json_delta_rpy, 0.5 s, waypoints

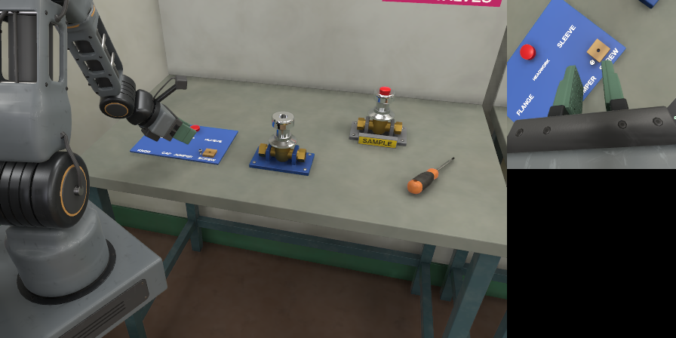R 452 159 903, 70 -20 -69, -28 -96 0, 26. Base. Camera -95 -588 1430, 59 57 -57, 68 -73 -2

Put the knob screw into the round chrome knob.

{"arm": {"position": {"x": 39.5, "y": -8.6, "z": -46.5}, "rotation": {"roll": 0.2, "pitch": 0.2, "yaw": 0.6}}, "base": {"forward": 0.1, "left": 0.0, "turn_left": 0.0}}
